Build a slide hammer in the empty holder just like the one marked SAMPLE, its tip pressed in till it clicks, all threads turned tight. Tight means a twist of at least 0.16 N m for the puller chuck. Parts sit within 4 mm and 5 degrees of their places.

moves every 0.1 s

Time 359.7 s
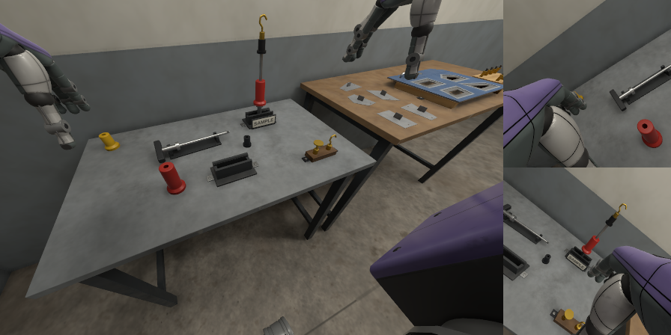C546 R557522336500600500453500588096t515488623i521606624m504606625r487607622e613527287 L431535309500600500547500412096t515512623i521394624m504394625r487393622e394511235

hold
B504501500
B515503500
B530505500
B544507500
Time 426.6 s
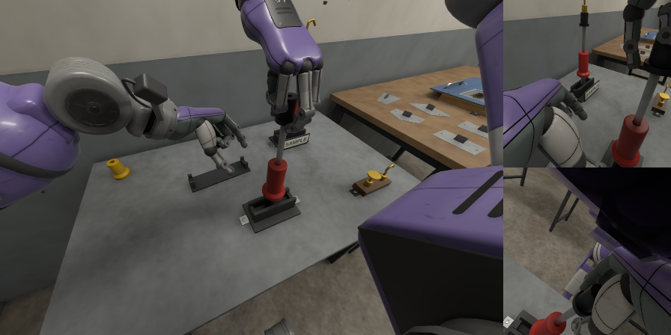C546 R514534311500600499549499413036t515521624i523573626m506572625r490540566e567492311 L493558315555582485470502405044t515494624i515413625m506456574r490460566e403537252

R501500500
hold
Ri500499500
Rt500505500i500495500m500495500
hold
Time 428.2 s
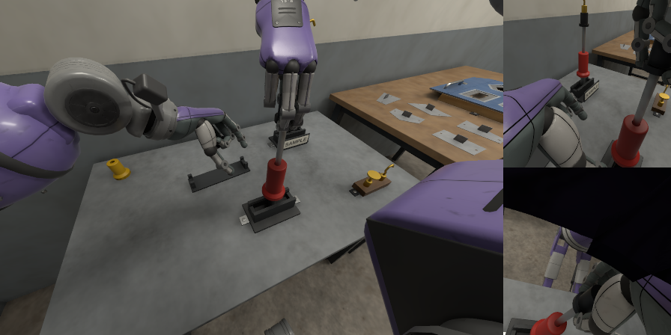C546 R514534311500600500493500400025t515527624i524567625m505567625r490541560e577493307 L493558315555582485470502405044t515494624i515413625m506456574r490460566e402537252

R500500500500553500500t502526491r500501497
R500500500500553500500
R500500500500553500500
R500500500500554501500r500501499
R500500500500554501500
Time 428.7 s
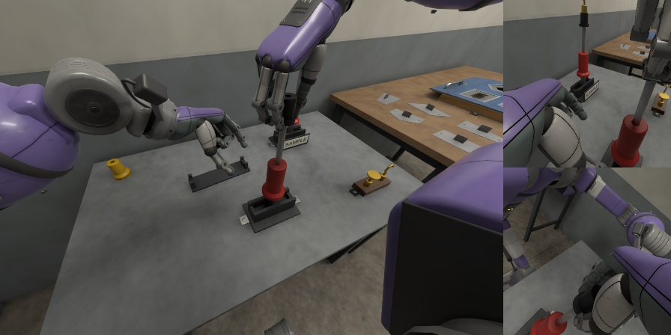C546 R514534312500600500415501448025t514527624i524567625m505567625r490542557e598500297 L493558315555582485470502405044t515494624i515413625m506456574r490460566e402537252

R500500499500554500500
R500500499500553500500
R500500500500554500500
R500500500499554500500
R499500500499555500500
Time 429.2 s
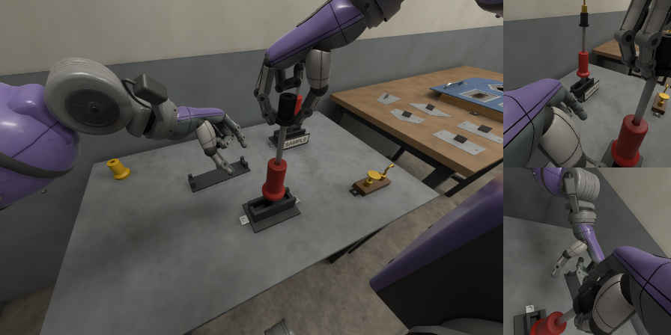C546 R514535311500600500409500541025t514527624i524567625m505567625r490542556e608503287 L493558315555582485470502405044t515494624i515413625m506456574r490460566e402537252

R499500500500554500500
R500500500500554500500
R500500500500554500500
R500500500500555500500t505526491r500501499e453439480
R500500500500554500500e449457500
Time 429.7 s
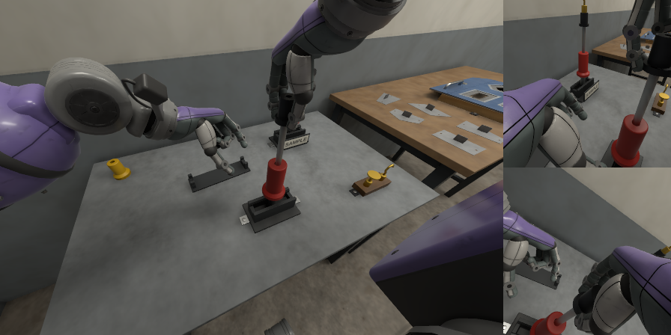C546 R514534311501600500482500598025t514527624i524567625m505567625r490543556e593475276 L493558315555582485470502405044t515494624i515413625m506456574r490460566e403537252

R500500500500554501500e448475519
R499500501500553501500e451489530
R499500500500555500500e452499535
R499500500500554500500e456502530
R500500500500540500500e470502519
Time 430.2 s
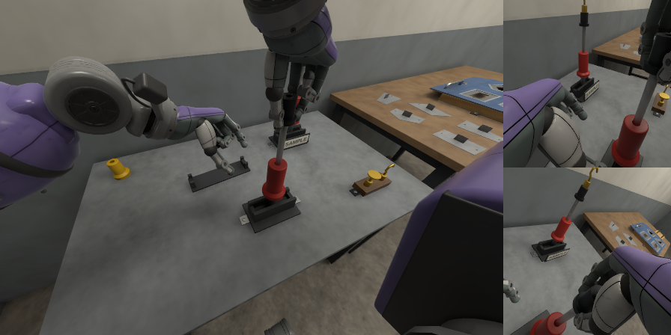C546 R514534311500600500564500577025t514527624i524567625m505567625r490543555e569469289 L493558315555582485470502405044t515494624i515413625m506456574r490460566e402537252

R500500500500519500500
hold
hold
Rt504525492
R500500500500499500500t502512497i499493498m501494498
R500500500500498500500t500499500i500501500m500500501
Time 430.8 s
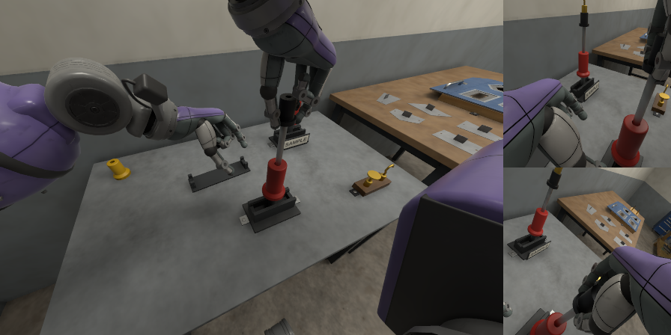C546 R514535311500600500582500558025t515527624i524567625m505567625r490543555e565469291 L493558315555582485470502405044t515494624i515413625m506456574r490460566e402537252

R500500500499498500500m500501500
R499500500499494500500t500499500i500502500m499501500
R499501500500477500500t500499500i500502500m500502499
R500500500500459501500t500497500i500503500m500503500e535518504
R501500499500449501500t500496500i500503500m500504500
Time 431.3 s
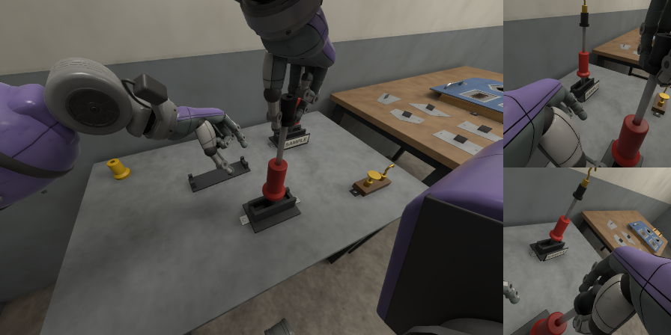C546 R514535311500600500566500575030t515525624i524570626m505570625r490543555e573472292 L493558315555582485470502405044t515494624i515413625m506456574r490460566e403537252

R501500500500447500500m500502500
R500500500500446500500r500499503
R501500500500446500500m501500500r500499505e550552505
R501500500500447500500r500499505
R501501501500447500500r500499505
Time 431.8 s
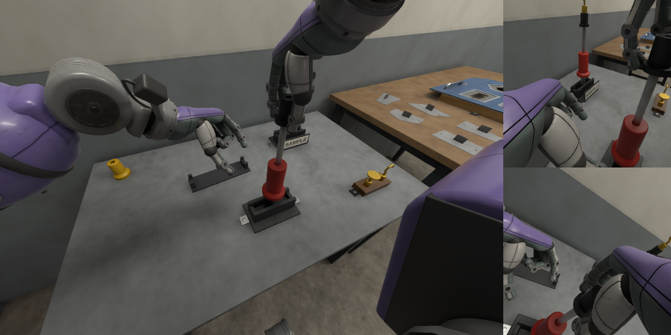C546 R514535311500600500468501595036t515521624i524573626m506572625r490542560e597495294 L493558315555582485470502405044t515494624i515413625m506456574r490460566e402537252

R500500501500447500500r500499505
R500500500500446500500r500499505
R500500500500446500500r500499503
R500500501500446501500r500499502
R500500501500446501500e495506508
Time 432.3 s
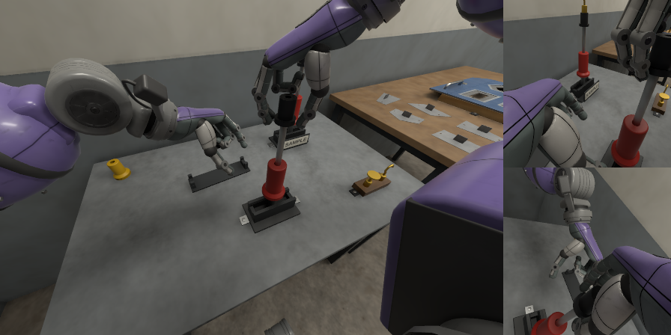C546 R514535311500600499407501538036t515521624i524573626m506572625r490541565e606512293 L493558315555582485470502405044t515494624i515413625m506456574r490460566e402537252

R500500501501446500500
R500500500501446500500
R500500500501446500500
R500501500500446500500e469485523
R499500500500447500500
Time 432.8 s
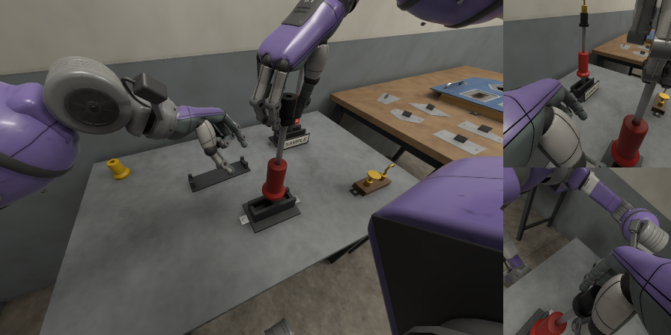C546 R514534311500600500416500445036t515521624i524573626m506572625r490540566e596506302 L493558315555582485470502405044t515494624i515413625m506456574r490460566e402537252

R499500500500447500500
R499500500500447500500
R500501500500447500500
R500501500501447500500
R500500500501450500500
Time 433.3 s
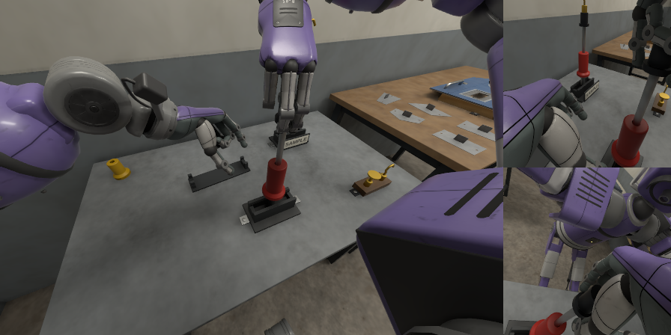C546 R514535311500600500507500400036t515521624i524573626m506572625r490540566e575500312 L493558315555582485470502405044t515494624i515413625m506456574r490460566e402537252

R499500500500454500500e469477500
R500500500500467499500e478470492
R500499500501485499500
hold
hold
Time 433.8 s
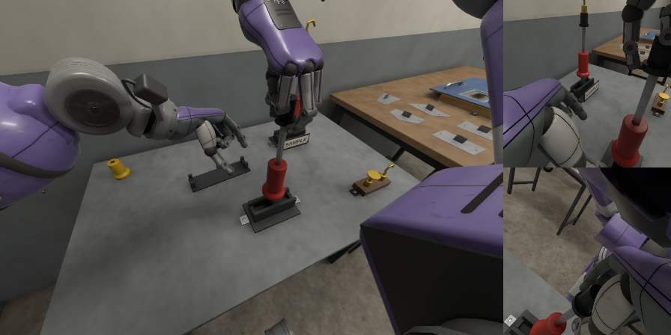C546 R514535311501600500552500415036t515521624i524573626m506572625r490540566e566491311 L493558315555582485470502405044t515494624i515413625m506456574r490460566e403537252

Ri499499500
Rt500504500i499494500m500495500
Ri500494500
Ri500494500m500495500
Rt500503501i500500499m500495500
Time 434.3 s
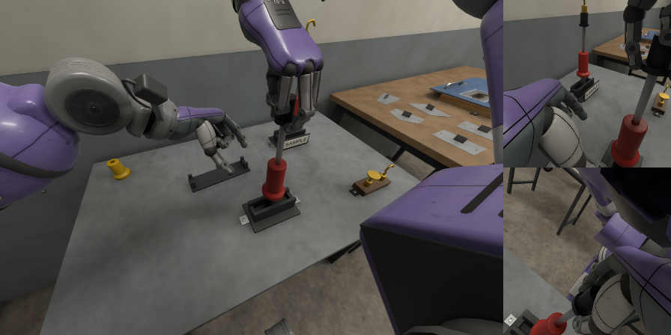C546 R514535311500600500552500414029t515524624i524568626m506568625r490540566e566491311 L493558315555582485470502405044t515494624i515413625m506456574r490460566e402537252

Rt500499501i500501500m500495500
Ri500498500m501500500
Rt501511497i499492499m500495498r500500499
Rt502521494i499488497m500492496r500500497
R500500500500513500500t502518495i499491498
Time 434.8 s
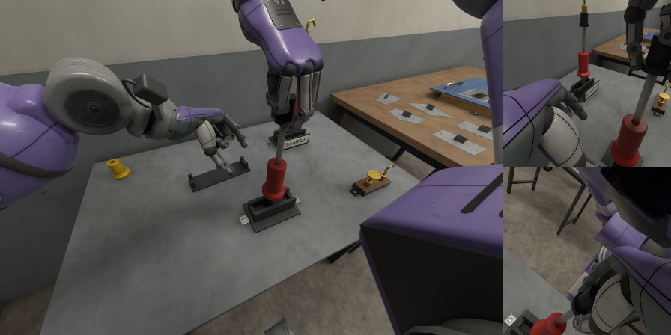C546 R514535311500600500550500414025t515526624i524566626m506565625r490540564e566491311 L493558315555582485470502405044t515494624i515413625m506456574r490460566e402537252

R500500500500534500500t502519495i499489497m500491497r500500497
R501500500500549501500m500491497r500500497
R501500500500554501500t503519494
R501500500500553500500t504522493i498488496m499490496r500500497
R501500500500553500500t505524492i497486496m499488495r500501497
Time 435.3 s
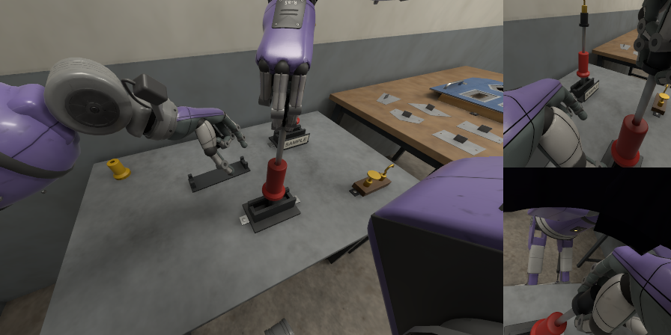C546 R514535311501600500466501406024t513527624i525566625m506565625r490540560e581494306 L493558315555582485470502405044t515494624i515413625m506456574r490460566e403537252

R501500500500555501500t506526491i497485495
R501500500500554501500r500501497
R501500500500553500500r500501498
R500500500500555500500r500501498
R500500500500554500500
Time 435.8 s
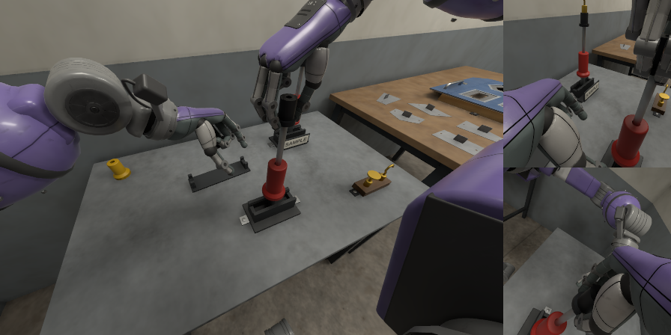C546 R514535311501600500406501466024t514527624i524566625m506565625r490542557e601502294 L493558315555582485470502405044t515494624i515413625m506456574r490460566e402537252

R500500499500553500500
R500500499501553500500
R500500499501554500500
R500500499501554500500
R499500499501554500500
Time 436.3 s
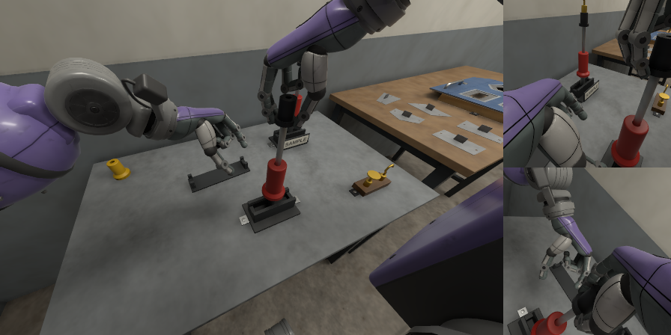C546 R514535311500600499425500566024t513527624i524566625m506564625r490542556e607501286 L493558315555582485470502405044t515494624i515413625m506456574r490460566e402537252

R499500499501554499500
R499500500500554499500
R500500500500555499500e451436480
R500500500501554499500e447455498
R499500500501555499500e446472517
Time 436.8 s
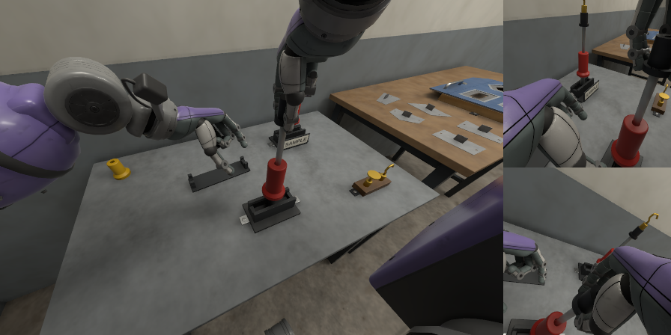C546 R514535311500600500502500600024t513527624i524566625m506564625r490542556e588472278 L493558315555582485470502405044t515494624i515413625m506456574r490460566e402537252

R499500500500554500500e448487529
R499500500500554499500e449493530
R499500499500554499500t507525491r500501499e454498527
R498500499500541499500e467503522
R499500499500520499500
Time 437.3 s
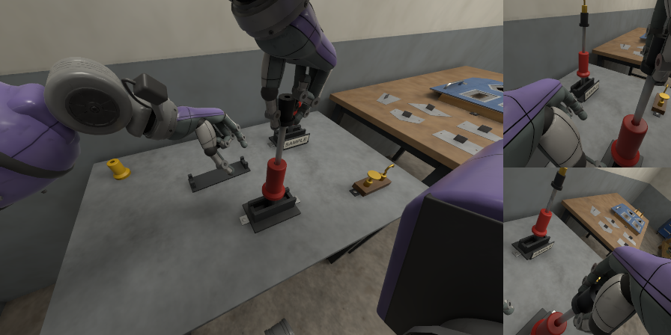C546 R514535311499600501582500558024t515527624i524567625m506564625r490543555e566469291 L493558315555582485470502405044t515494624i515413625m506456574r490460566e403537252

hold
Ri497483494
hold
hold
Rt503518495i498488497m500492497
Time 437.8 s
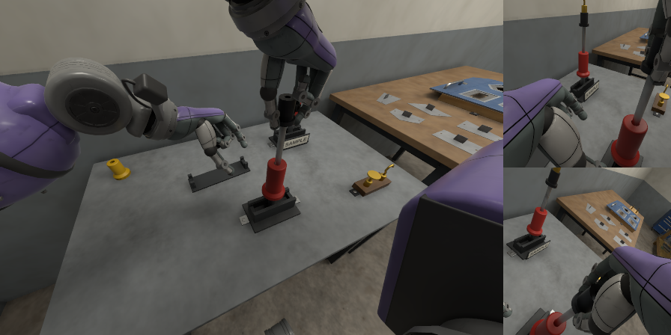C546 R514535311500600501582500557024t516527624i523567625m506564625r490543555e565469292 L493558315555582485470502405044t515494624i515413625m506456574r490460566e402537252

R499500500499498500500t501505499i500496499m500498499
R499500500499497500500t500499500i500501500m500501500
R499500500500494500500t500499500i500501500m500501500
R499500500500477500500t500498500i500501500m500502500
R500500500500458500500t500498500i500502500m500502500e534517504
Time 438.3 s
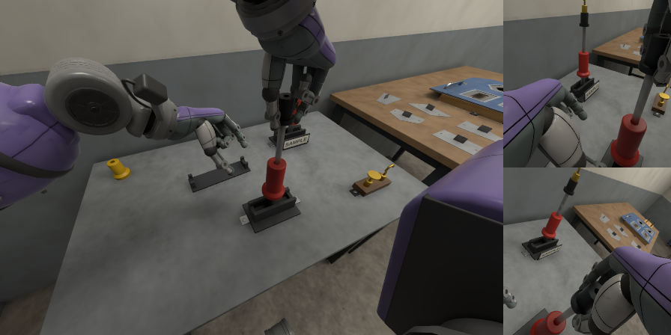C546 R514535311500600500567500574029t516525624i524571626m505567625r490543555e568470292 L493558315555582485470502405044t515494624i515413625m506456574r490460566e403537252

R501500500500449500500t500495500i500503500m500505500r500499502
R500500500500447500500t500496500i500502499m501506500r500498506
R500500500500446500500i500501499r500497507e551544505
R500500500500446500500m501502500r500498507
R501500500500447500500t499500500i500499500r500499505
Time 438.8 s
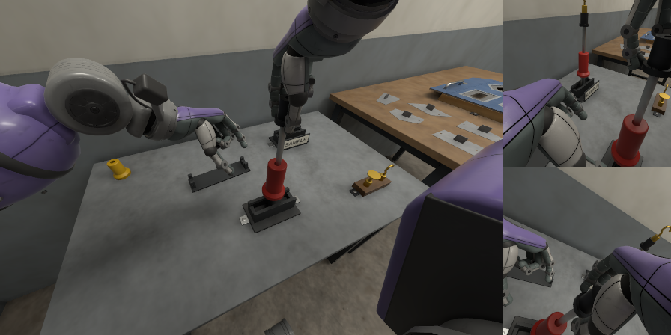C546 R514535311500600500478500598037t515521624i524573625m506573625r490540563e593489294 L493558315555582485470502405044t515494624i515413625m506456574r490460566e402537252

R501500500500447500500m500499500
R500500500500446500500r500500502
R500500500500447500500
R500500501500447500500
R500500501500446500500
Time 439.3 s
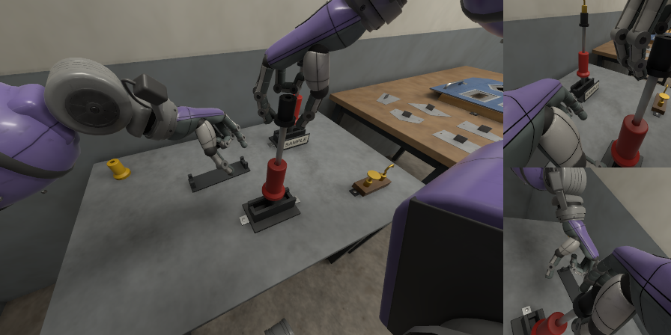C546 R514535311500600500411500546036t515521624i524572625m506572625r490540566e606511293 L493558315555582485470502405044t515494624i515413625m506456574r490460566e402537252

R501500501500446500500e496506508
R500500501500446500500
R500500501500446500500
R499500500501447501500
R500500500501446501500e469486523
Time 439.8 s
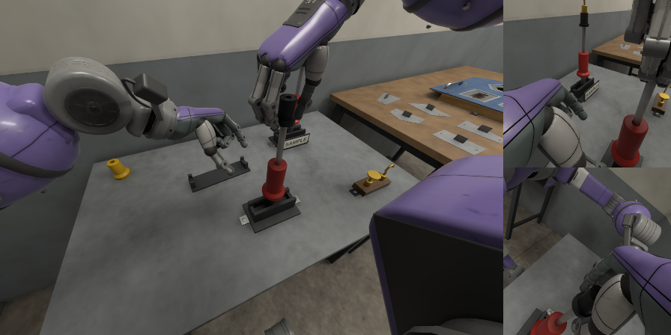C546 R514535311500600500416500446036t515521624i524572625m506572625r490540566e599508300 L493558315555582485470502405044t515494624i515413625m506456574r490460566e402537252

R500500500500446500500
R499501500500446500500
R499501500500447500500
R499500500501446500500
R500500500501447500500
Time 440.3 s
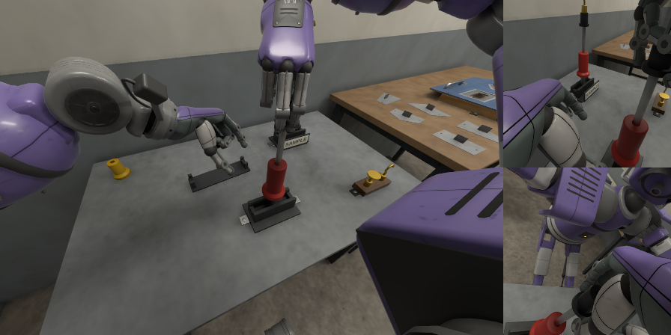C546 R514535311499600500497500400036t515521624i524572625m506572625r490540566e579501311 L493558315555582485470502405044t515494624i515413625m506456574r490460566e402537252

R500500500501449499500
R499500500501453499500e468473498
R500500500500466500500e478467490
R501499499500484500500
hold
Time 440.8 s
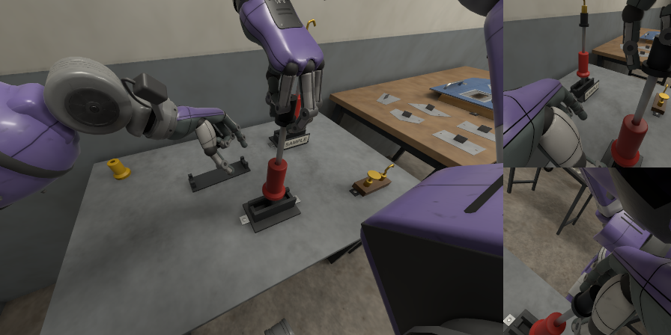C546 R514534311500600500552500415036t515521624i524572625m506572625r490540566e567491311 L493558315555582485470502405044t515494624i515413625m506456574r490460566e403537252

hold
hold
Rt500504500i500496500m500496500
hold
Rt500504500i500496500m500496500
Rt500503500i500496500m500495500
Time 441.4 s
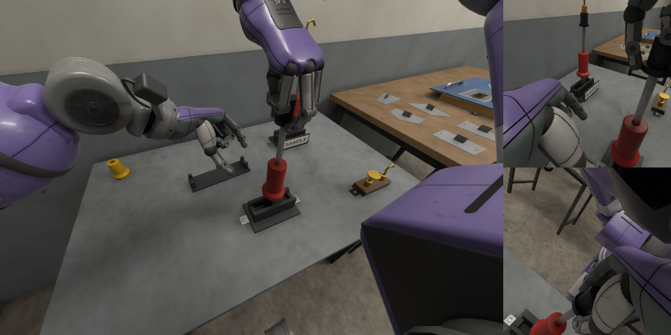C546 R514535311500600500552500415030t515524624i524569625m506569625r490540566e566491311 L493558315555582485470502405044t515494624i515413625m506456574r490460566e402537252

Rt500503500i500496500
Rt500501500i500499500m500499500
Rt501513497i499495499m500496498r500501499
Rt502523493i498491497m499491496r500500497
Rt503528491i498487496m499488495
R500500500500501500500t503525491r500500497
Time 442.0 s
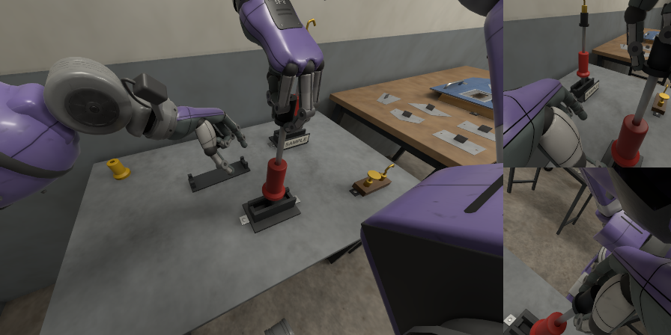C546 R514535311500600500552500415025t514527624i523567625m506566625r490540563e566491311 L493558315555582485470502405044t515494624i515413625m506456574r490460566e402537252

R500500500500515500500t503526491i498485496m500487495r500500497
R500500500500536500500
R500500500500550500500r500500497
R500500500500555500500
R500500500500554500500t504526491r500501497
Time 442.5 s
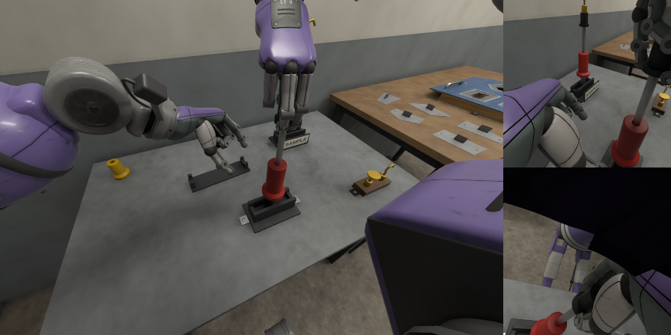C546 R514535311500600500492500400024t514527624i524567625m506566625r490540559e577492307 L493558315555582485470502405044t515494624i515413625m506456574r490460566e402537252

R500500500500553500500
R500500500500554500500
R501500500500554500500r500501498
R501500500500554501500
R500500500500554501500
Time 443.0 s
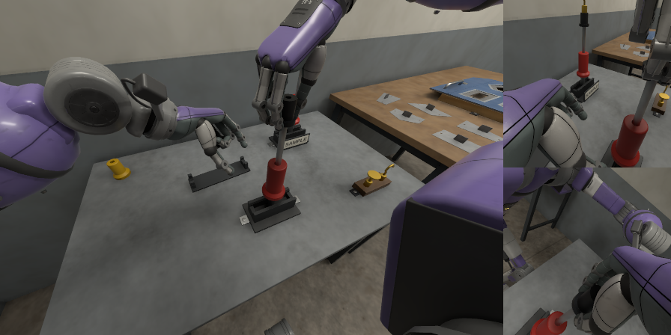C546 R514535312500600500413500451024t514527624i524567625m506566625r490542556e599500296 L493558315555582485470502405044t515494624i515413625m506456574r490460566e402537252

R500500499500553500500
R500500499500554500500
R500500499500553500500
R499500499500554500500
R499500500500554500500e496472485
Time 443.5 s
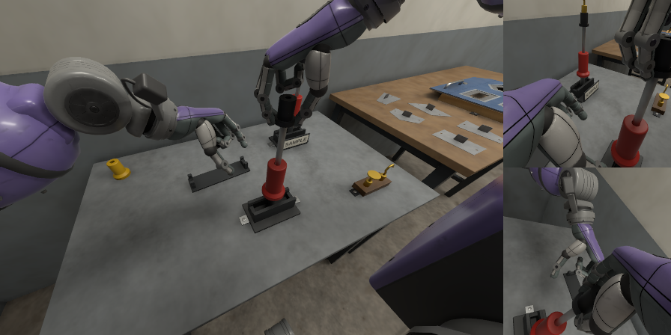C546 R514535311500600500410500543024t513527624i523566625m506566625r490542556e607502286 L493558315555582485470502405044t515494624i515413625m506456574r490460566e402537252

R500500500500554500500
R500500500500554500500
R500500499500555499500
R499500500500555499500t506527490i498486495r500501500e449437483
R499500500500554500500e447458503
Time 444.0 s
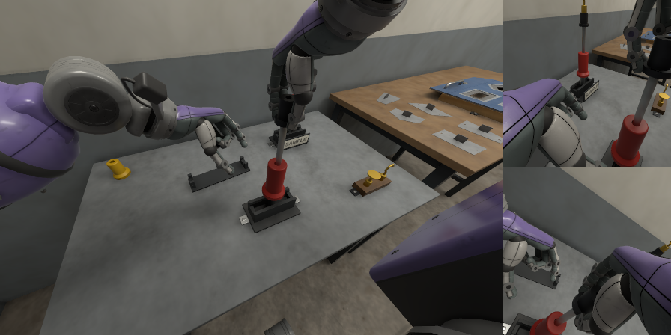C546 R514535311500600500484500599024t513527624i523566625m506566625r490542556e593474276 L493558315555582485470502405044t515494624i515413625m506456574r490460566e403537252

R499500501500555500500e447475521
R499500500499554500500e449489531
R499500500499555500500e452499536
R499500500500554500500e457503531
R499500500500540499500e469504521
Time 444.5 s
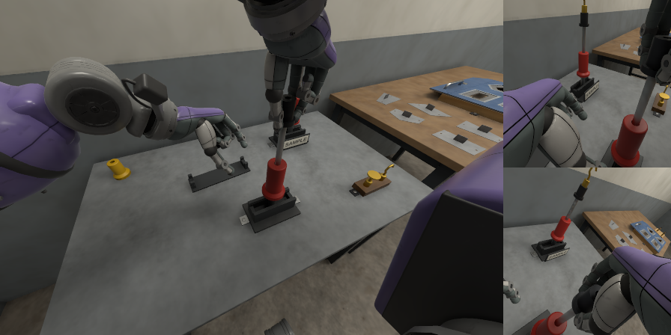C546 R514535311499600500565500576024t514528624i524567625m506566625r490543556e569469289 L493558315555582485470502405044t515494624i515413625m506456574r490460566e402537252

R500500499499519499500
R500500499
hold
Rt504524492i498486496m500489496
R500500500500499500500t502511497i499494498m500495498
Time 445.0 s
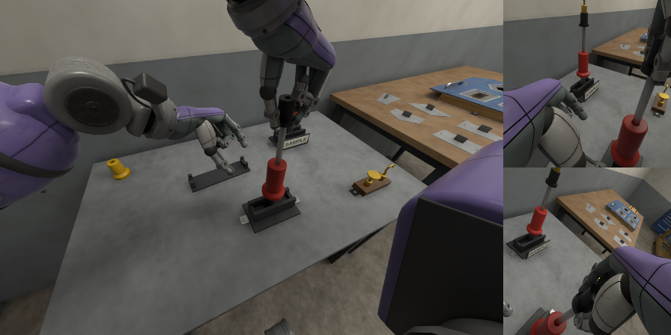C546 R514535311500600500582500557024t515528624i524567625m506566625r490543556e565469292 L493558315555582485470502405044t515494624i515413625m506456574r490460566e402537252

R500500500500498500500t500499500i500501500m499500500
R500500500500498500500t500499500m500501500
R499500500500497500500t500499500i500502500m500502500
R500500500500483500500t500499500i500502500m501502500
R500500500500463500500t500497500i500504500m500504500e530514504
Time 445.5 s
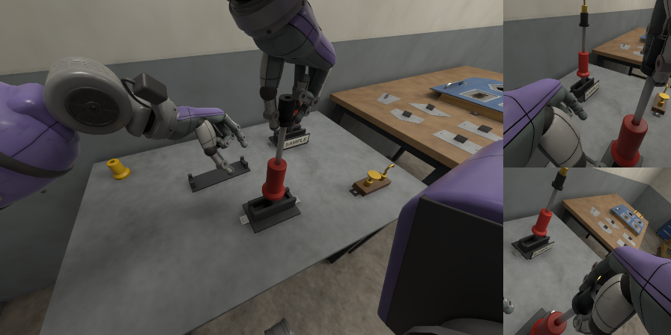C546 R514535311500600500579500561029t515525624i524570625m506568625r490543556e567470292 L493558315555582485470502405044t515494624i515413625m506456574r490460566e402537252

R501500500500450500500t500496500i500503500m500504500
R500500500500447500500
R500500500500447500500t500498500m500501500r500499502
R500500500500447500500i500499500r500499503e550549505
R501500500500447500500r500499505
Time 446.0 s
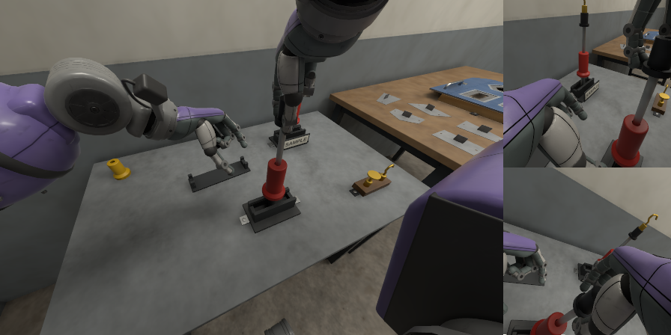C546 R514535311500600500503500600036t514522624i524574625m506572625r490542557e591487294 L493558315555582485470502405044t515494624i515413625m506456574r490460566e402537252

R501501501500447500500r500499505
R500500501500447500500r500499506
R500500500500446500500r500499505
R501500500500446500500
R501500501500446500500
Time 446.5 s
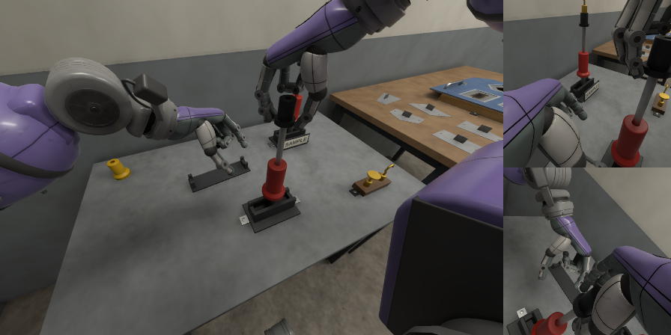C546 R514535311500600500414500551036t514522624i524573625m506572625r490541565e606510293 L493558315555582485470502405044t515494624i515413625m506456574r490460566e402537252

R500500501500447500500
R500501501500446500500e489498512
R500501501501446500500r500500501
R500500500500446500500
R499500500500445500500
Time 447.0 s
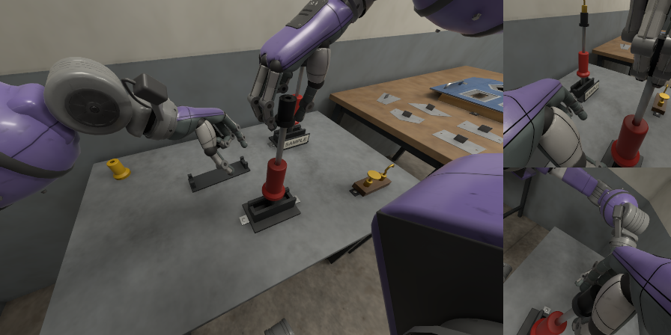C546 R514535311500600500408500460036t514522624i524572625m506572625r490541566e600508299 L493558315555582485470502405044t515494624i515413625m506456574r490460566e402537252

R499500500500446500500e465485524
R499500500500446500500
R499500500500446500500
R499500500501447500500
R500501500501446500500
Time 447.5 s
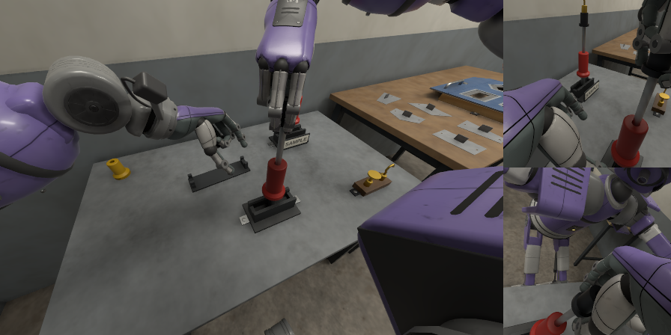C546 R514535311500600500481500402036t514522624i524572625m506572625r490541566e580501310 L493558315555582485470502405044t515494624i515413625m506456574r490460566e402537252

R500501500500449500500
R499500500500452500500e468484505
R500500500500461500500e476470493
R500499499500479500500
R501499500500493500500
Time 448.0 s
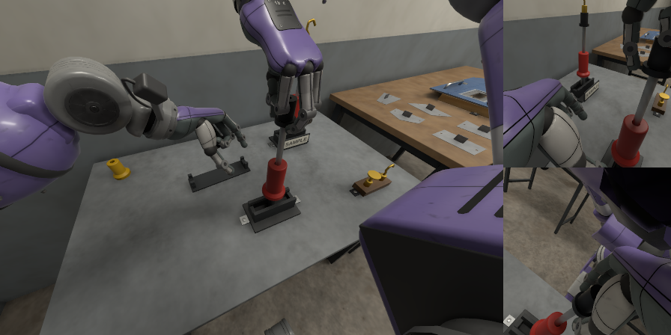C546 R514535311500600500550500413036t514522624i524572625m506572625r490541566e567492311 L493558315555582485470502405044t515494624i515413625m506456574r490460566e403537252

hold
R500501501
hold
hold
R500501499
